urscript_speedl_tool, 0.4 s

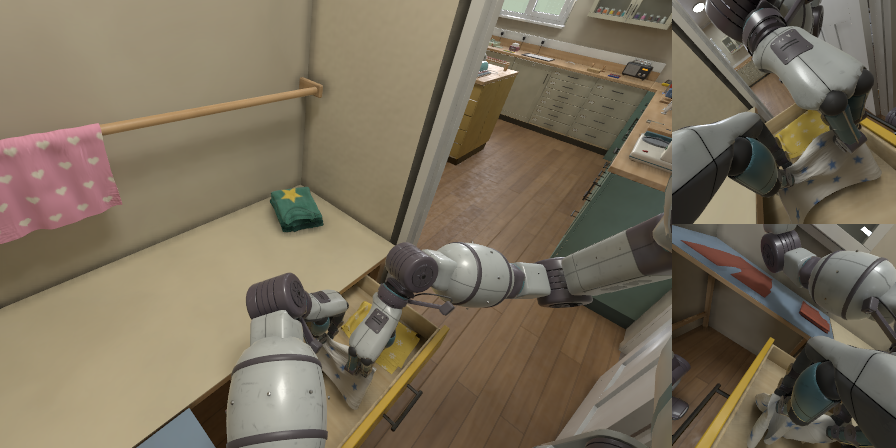R 144 688 383, 0 100 0, -69 0 -72, 0, tips 18 44 153, 30 61 154, 9 62 155. L 57 692 464, 5 100 6, -69 8 -72, 0, tips 23 -47 154, 30 -66 155, 6 -60 154. Base. Camera 1526, 7 61 79, 99 -12 0

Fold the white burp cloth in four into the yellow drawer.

speedl(in_tool([-0.001, -0.075, -0.051, 0.00, 0.00, 0.00]), a=5) # right
rq_move(255) # right
set_thumb([0.000, 0.000, 0.000]) # right
set_index([0.000, 0.000, 0.000]) # right
set_middle([0.000, 0.000, 0.000]) # right
speedl(in_tool([-0.002, -0.077, -0.040, 0.20, 0.00, 0.00]), a=5) # left
rq_move(255) # left
set_thumb([0.000, 0.000, 0.000]) # left
set_index([0.000, 0.000, 0.000]) # left
set_middle([0.000, 0.000, 0.000]) # left
set_base([0.000, 0.000, 0.000])
